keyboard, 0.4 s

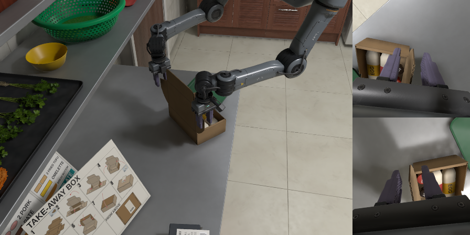R -121 965 1339, 2 100 2, 86 -2 52, 39. L 71 964 1034, 2 100 0, -84 2 -55, 40. Base. Camera 1155, -3 67 74, 100 5 0

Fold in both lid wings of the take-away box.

R> d2 f1 s5 x39 L> a3 f1 w4 x40
